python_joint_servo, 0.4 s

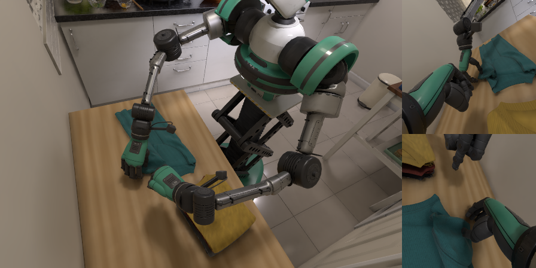R joints 76 19 -87 70 65 -45 15, 590 32 803, -4 0 -100, 75 66 -3, 30, tips 15 24 124, 21 69 125, 4 69 125, -12 70 122, -28 72 110. L joints 44 31 -23 76 91 -77 -67, 566 152 881, 8 -33 -94, -20 92 -34, 0, tips 21 -45 80, 17 -48 124, 6 -44 75, -10 -40 66, -22 -39 59. Torso joints 250. Base. Camera 687 429 1485, -43 -49 -76, -83 55 11
right.servo_j([1.327, 0.328, -1.526, 1.229, 1.136, -0.779, 0.269])
right.gripper.move(0.030)
right.move_thumb(0.015, 0.024, 0.124)
right.move_index(0.021, 0.069, 0.125)
right.move_middle(0.004, 0.069, 0.125)
right.move_ring(-0.012, 0.070, 0.122)
right.move_little(-0.028, 0.072, 0.110)
left.servo_j([0.768, 0.545, -0.400, 1.320, 1.584, -1.346, -1.162])
left.gripper.move(0.000)
left.move_thumb(0.021, -0.045, 0.080)
left.move_index(0.017, -0.048, 0.124)
left.move_middle(0.006, -0.044, 0.075)
left.move_ring(-0.010, -0.040, 0.066)
left.move_little(-0.022, -0.039, 0.059)
torso.move(0.250)
base.move(0.000, 0.000, 0.000)

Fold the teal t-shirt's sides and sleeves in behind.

right.servo_j([1.320, 0.327, -1.527, 1.223, 1.133, -0.772, 0.266])
right.move_index(0.021, 0.070, 0.125)
right.move_ring(-0.013, 0.070, 0.122)
left.move_thumb(0.022, -0.044, 0.080)
left.move_index(0.017, -0.048, 0.125)
left.move_little(-0.022, -0.039, 0.060)
